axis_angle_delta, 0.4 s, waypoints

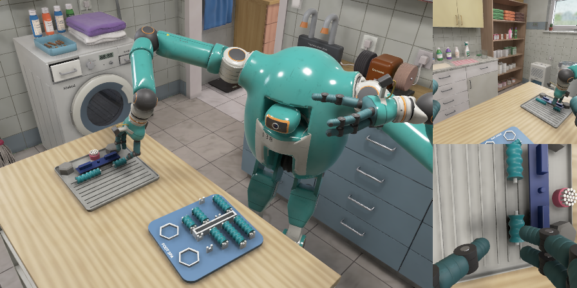R 411 -464 93, 9 -39 -92, -32 -88 34, 29, tips 0 -24 146, 12 22 147, -12 23 147. L 443 175 454, 46 -88 -7, -89 -46 -3, 126, tips 0 75 145, 12 -74 147, -12 -74 147. Base. Camera 1205 297 855, -73 -38 -56, -47 88 3

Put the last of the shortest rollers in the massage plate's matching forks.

right position: -0.8 -3.6 -4.3; rotation: -0.21 0.32 -0.92 1.0; gripper: 2.9; thumb: 0.0 0.0 0.0; index: 0.0 0.0 0.0; middle: 0.0 0.0 0.0
left position: 0.0 0.0 0.0
base: 0.0 0.0 0.0
